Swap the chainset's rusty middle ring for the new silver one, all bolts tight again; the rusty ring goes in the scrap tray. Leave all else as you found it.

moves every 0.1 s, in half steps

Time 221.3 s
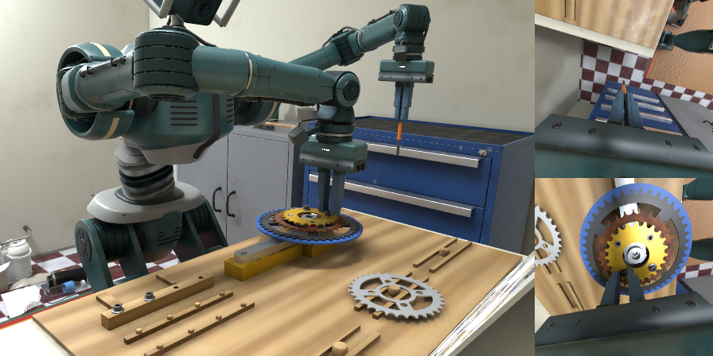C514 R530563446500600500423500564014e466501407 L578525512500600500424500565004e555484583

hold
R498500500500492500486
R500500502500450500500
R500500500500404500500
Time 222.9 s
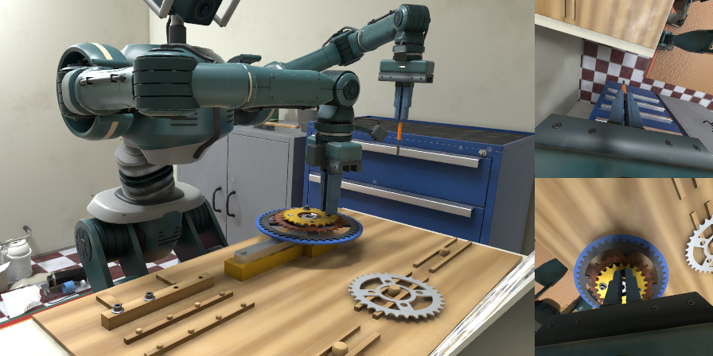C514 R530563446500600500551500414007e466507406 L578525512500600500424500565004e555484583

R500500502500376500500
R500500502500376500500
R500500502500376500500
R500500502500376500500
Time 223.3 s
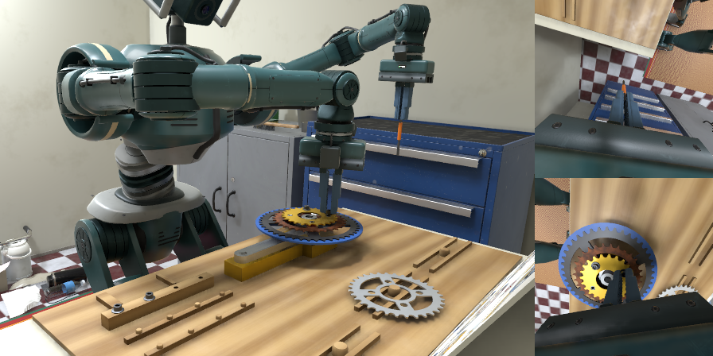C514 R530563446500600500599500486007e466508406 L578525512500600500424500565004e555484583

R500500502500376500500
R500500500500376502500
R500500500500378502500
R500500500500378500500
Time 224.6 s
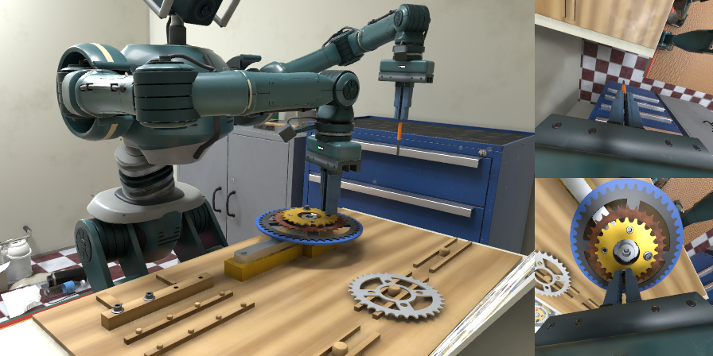C514 R530563446500600500460500592007e466510406 L578525512500600500424500565004e555484583

R500494500
R500490500
R500488500
R500488500
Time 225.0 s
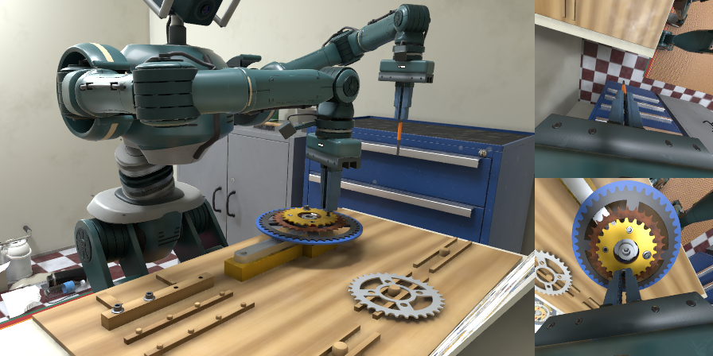C514 R530561446500600500460500592007e466510406 L578525512500600500424500565004e555484583

hold
hold
hold
R476488478500548500500e476484482
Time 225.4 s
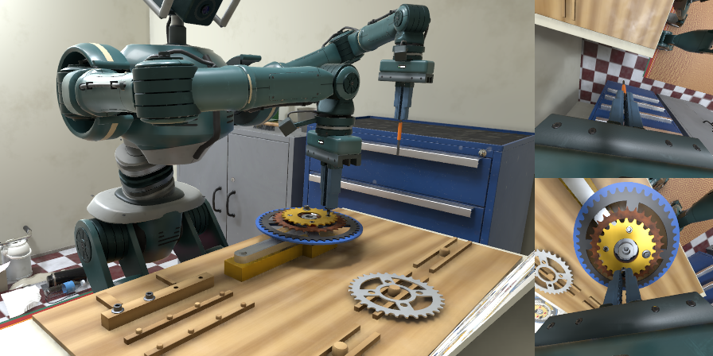C514 R530560446500600500460500592007e466509406 L578525512500600500424500565004e555484583

R450478456500594500500
R431480435502616500500
R421494429502618500500
R419500427502618500500
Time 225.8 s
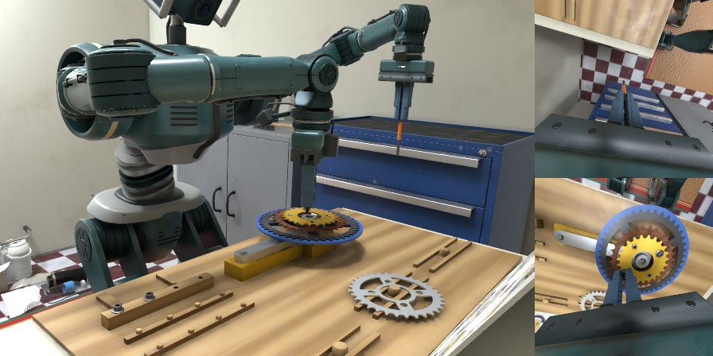C514 R517557434501600500534500594007e452506396 L578525512500600500424500565004e555484583

R419500427500618502500
R417500425500620502500
R417500425500618502500
R417500425502618500500e394496481
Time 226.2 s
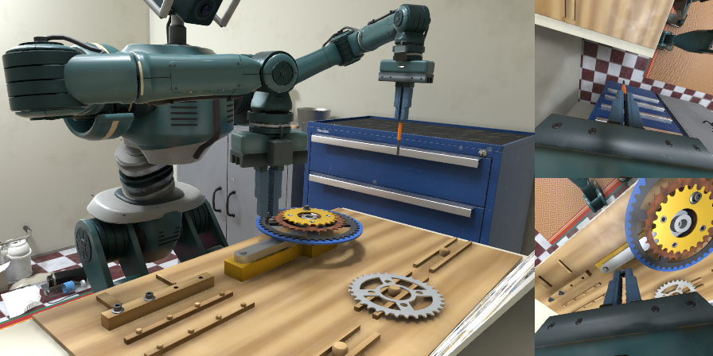C514 R499557419500600500593500536007e431507388 L578525512500600500424500565004e555484583

R419500425500618500500
R419500425500618500500
R419502427500618500500
R423504429500618500500
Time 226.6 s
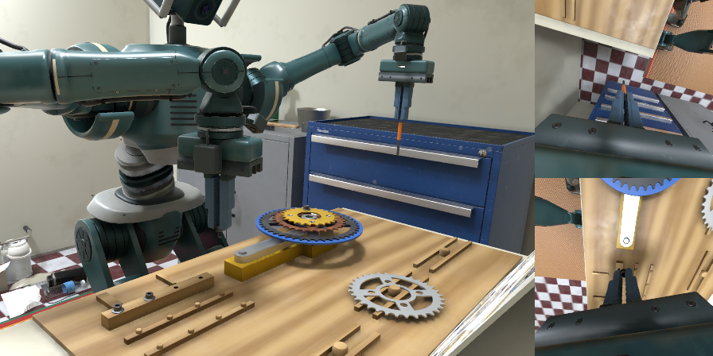C514 R482557403501600500588499453007e409507387 L578525512500600500424500565004e555484583

R429512435500618502500
R450542454502616502500e448514510
R474570476500610500500e472518506
R490558490500570500500e490514502
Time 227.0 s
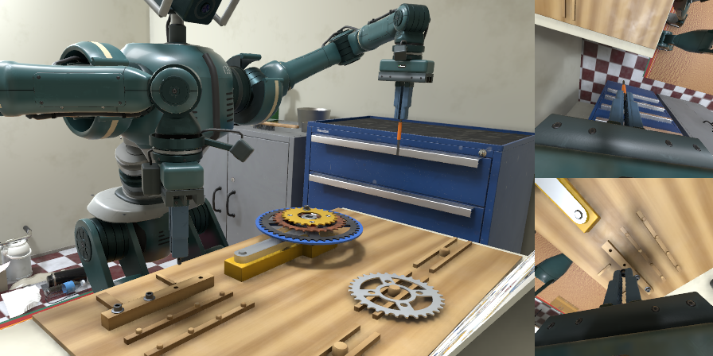C514 R471565393500600500524500403007e397511389 L578525512500600500424500565004e555483583

R498528498500526500500e496506502
R500508500
hold
R500498500500500500500
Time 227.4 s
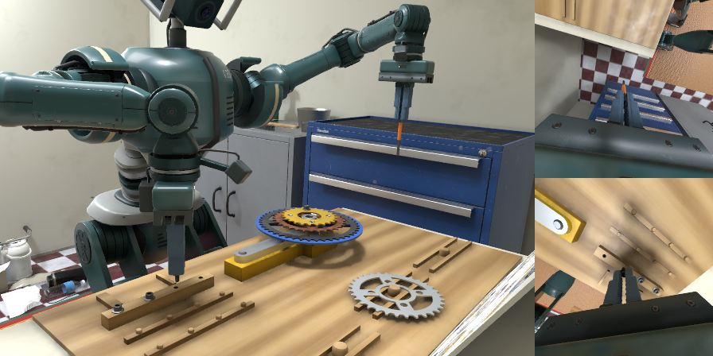C514 R471569393500600500513500401007e396511389 L578525512500600500424500565004e555485582

R500500500
hold
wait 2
R502506500
R504512500
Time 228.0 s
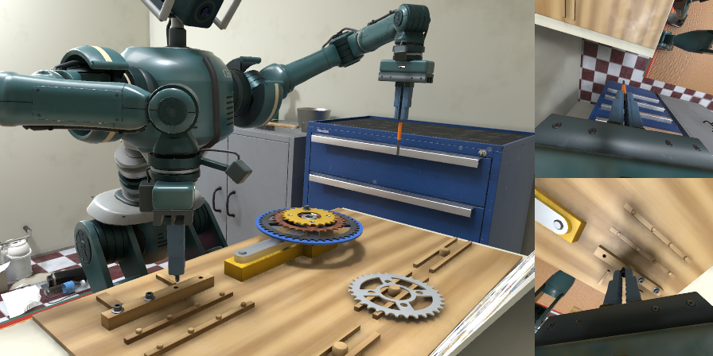C514 R471570393500600500513500401007e396511389 L578525512500600500424500565004e555485582

R502512498
R498508498
hold
hold
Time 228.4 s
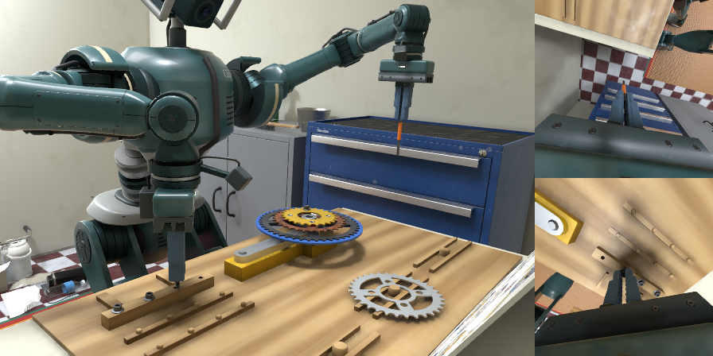C514 R471571392500600500513500401007e396512389 L578525512500600500424500565004e555485582

R498500500
hold
hold
hold
R502500500
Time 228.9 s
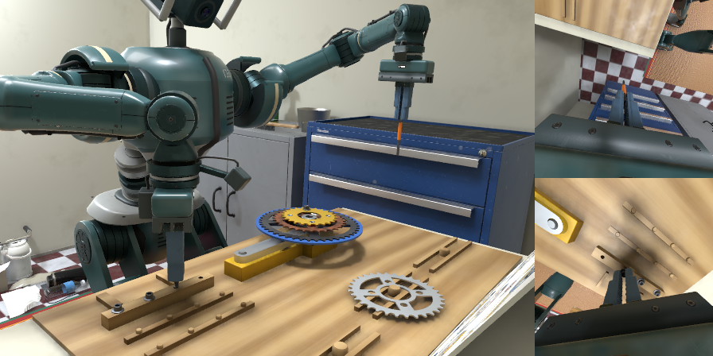C514 R471571392500600500513500401007e396512389 L578525512500600500424500565004e555485582

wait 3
R500502500
R500506500
R500508500
R500500500
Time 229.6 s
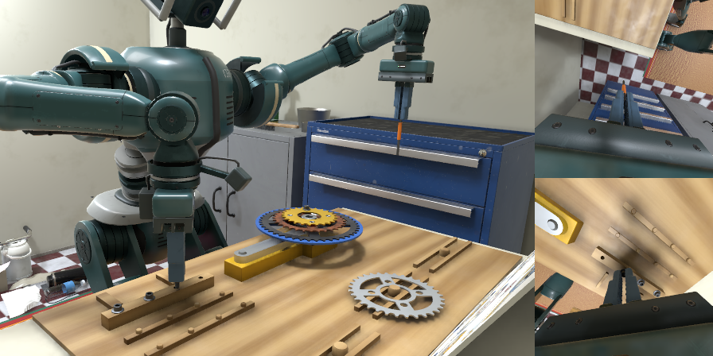C514 R471572392500600500513500401007e396512389 L578525512500600500424500565004e555484582

hold
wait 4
R498502502
R496502504
hold
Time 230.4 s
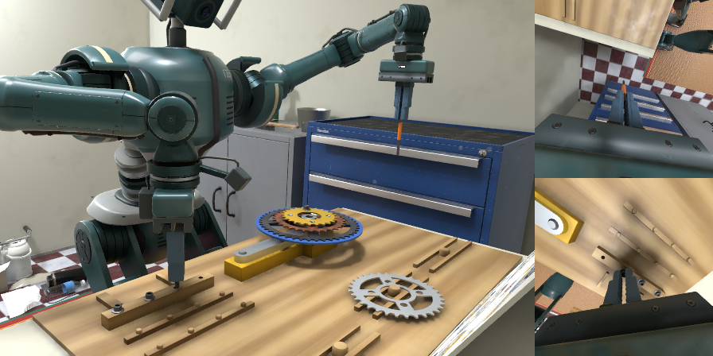C514 R471572393500600500513500401007e396512389 L578525512500600500424500565004e555485582

R498502502
R500500502
R502500502
R504500498
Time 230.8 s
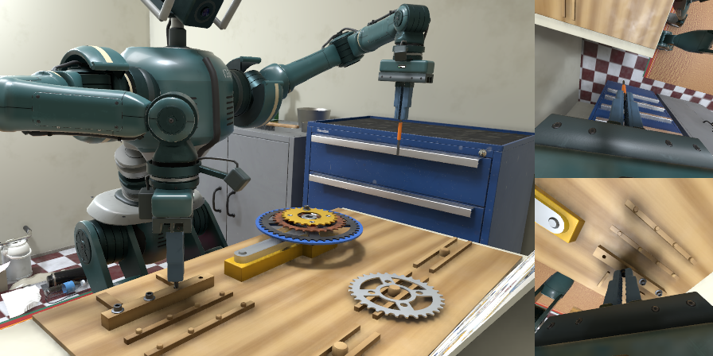C514 R471572393500600500513500401007e396512389 L578525512500600500424500565004e555485582

R502500496
hold
R498500498
R498500500
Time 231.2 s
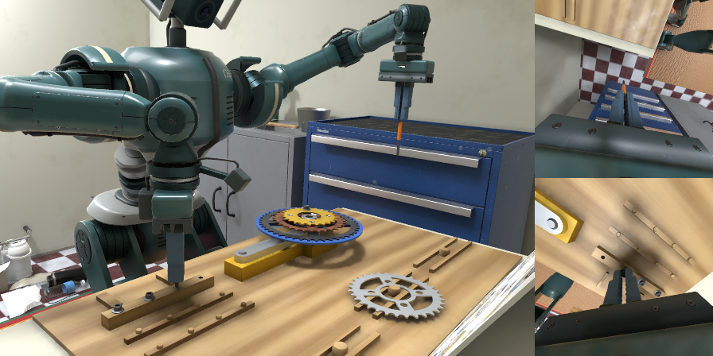C514 R471572393500600500513500401007e396512389 L578525512500600500424500565004e555485582

hold
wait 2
R500502500
R500504500
R500508500
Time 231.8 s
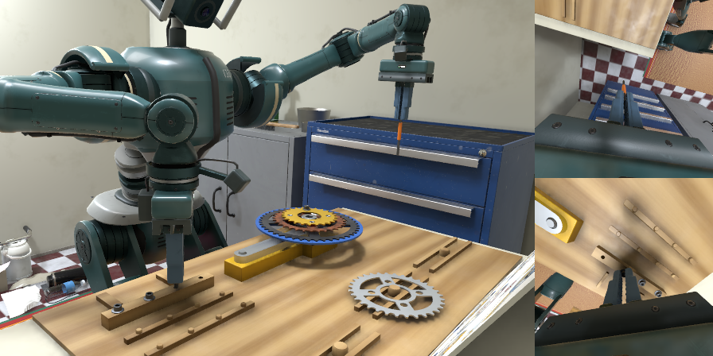C514 R471572393500600500513500401007e396512389 L578525512500600500424500565004e555485582

R500508500
R500510500
R500508500
R500506500
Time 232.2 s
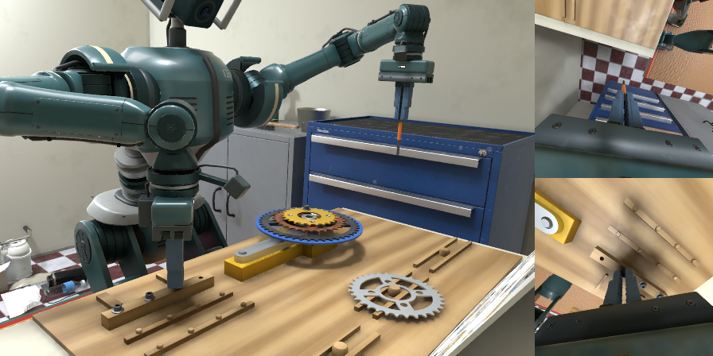C514 R471574393500600500513500401007e396513389 L578525512500600500424500565004e555485582

hold
hold
hold
R500500500500500500511
hold
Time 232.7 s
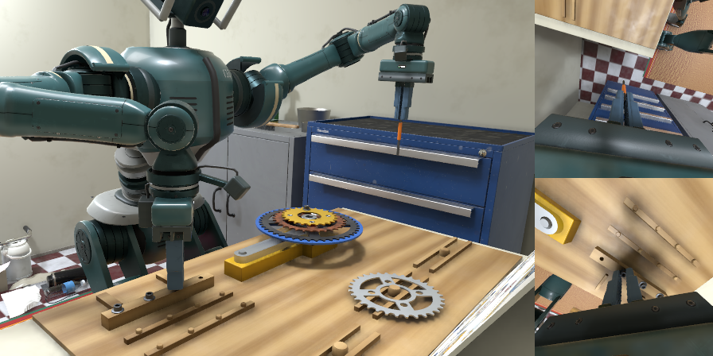C514 R471575393500600500513500401014e396513389 L578525512500600500424500565004e555485582

hold
hold
R500490500
R500474500
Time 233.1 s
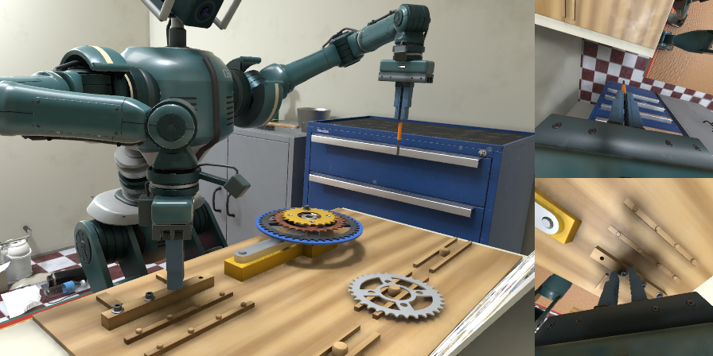C514 R471573393500600500513500401018e396513389 L578525512500600500424500565004e555485582

R504448504500518500500
R508422510500550500500
R524426530500574500500
R545456556500582500500e552476490
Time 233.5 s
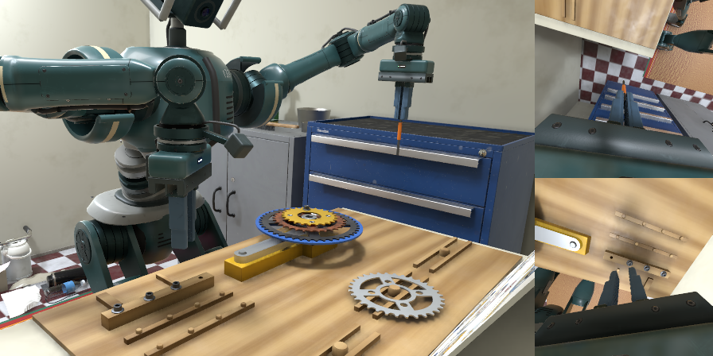C514 R474560397500600500475500403018e398509389 L578525512500600500424500565004e555485582

R561486577500580500500e576474491
R567496583500576500500
R567500583502576500500
R567500583502576500500
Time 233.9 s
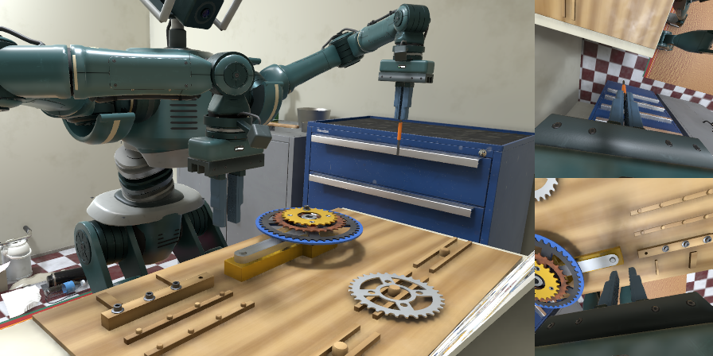C514 R488559414500600500428500431018e415505387 L578525512500600500424500565004e555485582

R567502583502576500500
R567500585500576500500
R567500583500576500500
R567500583500574498500
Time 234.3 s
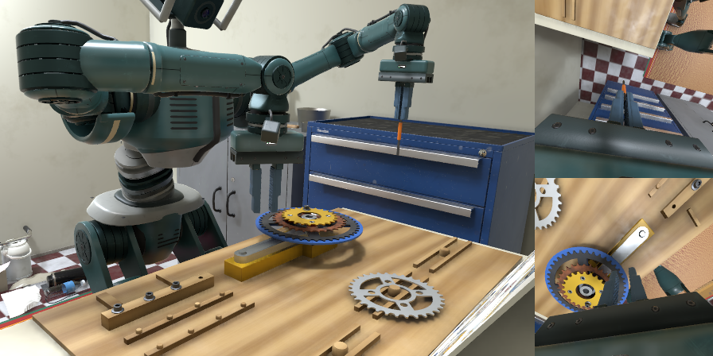C514 R502559432500600500402499478018e437502391 L578525512500600500424500565004e555485582

R567500583500574498500
R567500583500576500500e592480545
R565504581502576500500e588484551
R563514575502578498500e580492553
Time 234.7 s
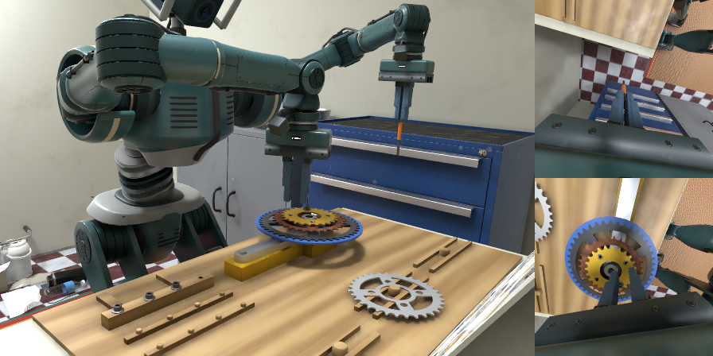C514 R516559449499600500405499532018e456498400 L578525512500600500424500565004e555484582

R547518556500562498500
R522514526500532498500
R504508506
hold
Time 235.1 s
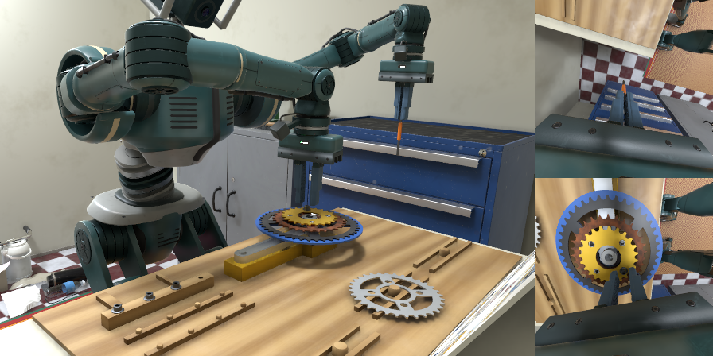C514 R520562454500600500414500552018e464498406 L578525512500600500424500565004e555485582

hold
hold
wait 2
R500508500
R502516500
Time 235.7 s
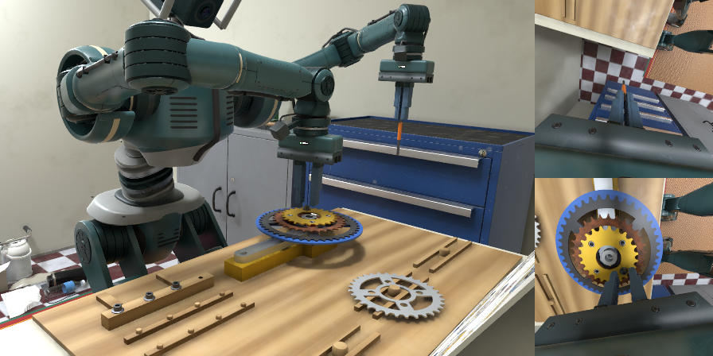C514 R520562454500600500414500551018e464499405 L578525512500600500424500565004e555484582

hold
hold
R500500502
hold
R500500500500492500489
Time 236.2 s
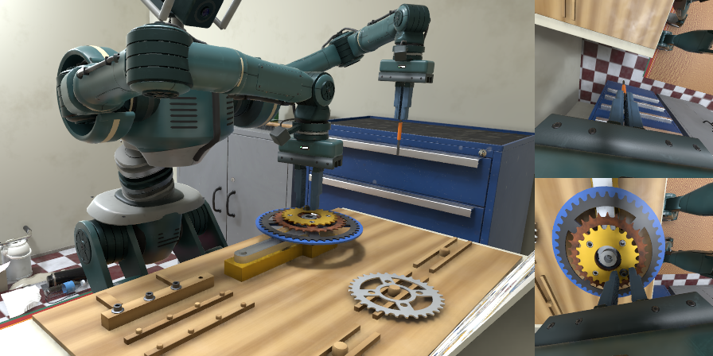C514 R521564455500600500414500551018e464499406 L578525512500600500424500565004e555485582

R500500500500452500500
R500500500500406500500
R500500500498382502500
R500500498498376500500
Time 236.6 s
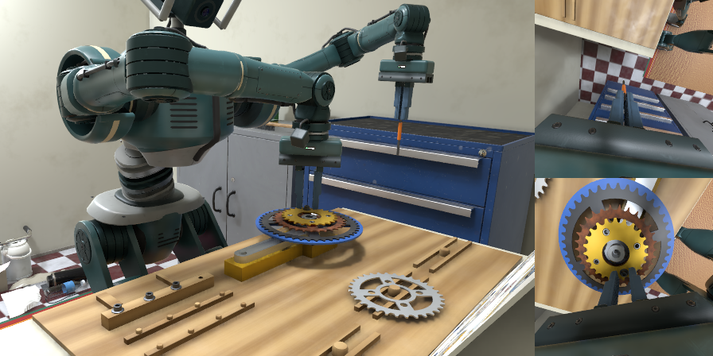C514 R521564454500600500400500498018e464501405 L578525512500600500424500565004e555485582

R500500500500376500500
R502500500500376500500
R502500500500376500500
R504500500500376498497
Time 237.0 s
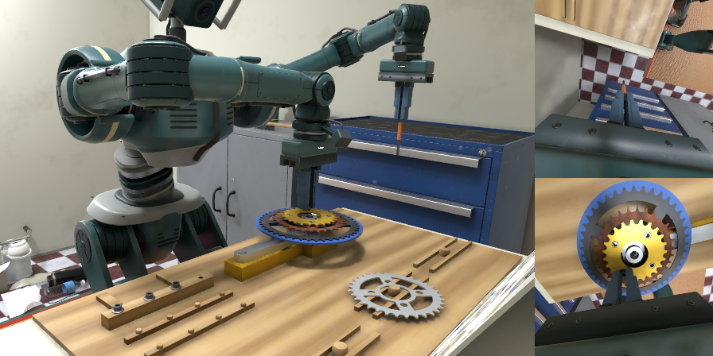C514 R520564454499600500439499421009e464504405 L578525512500600500424500565004e555485582

R504500500500376498500
R504500500500376498500
R504500502500378500500
R504500502500376500500e500500500
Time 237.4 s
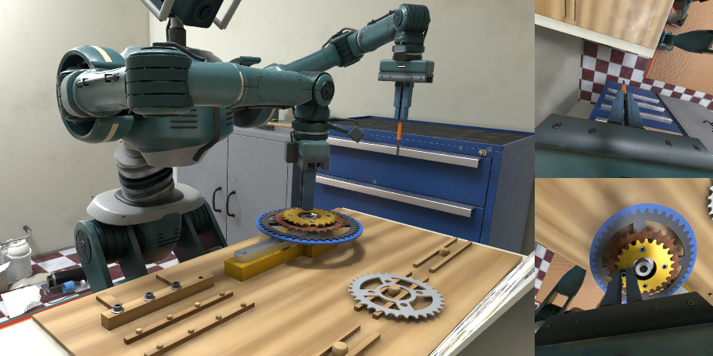C514 R520564454499600500524500403009e464507404 L578525512500600500424500565004e555485582

R504500502502376500500
R504500504502376498500
R504500504502376498500
R504500504500374498500
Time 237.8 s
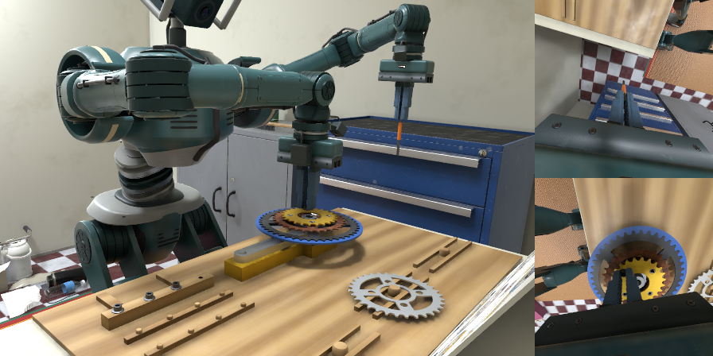C514 R520564454500600500590500457009e464508404 L578525512500600500424500565004e555485582

R502500504500376500500
R502500504502376500500
R502500506502376500500
R500500506500376500500
